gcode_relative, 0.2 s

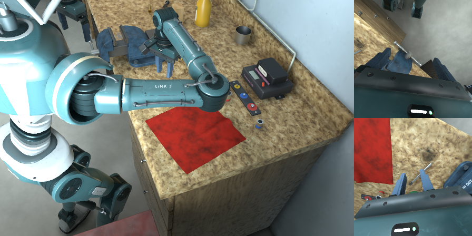R 394 -203 483, 0 0 -100, 0 100 0, 35. L 298 132 552, 0 0 -100, 0 100 0, 110. Base. Camera -266 -705 1180, 55 36 -75, 59 -80 5

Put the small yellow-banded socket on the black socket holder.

T1 G91 G1 X31.6 Y-27.9 Z-19.3 A0.0 B0.0 C0.0 S29.4
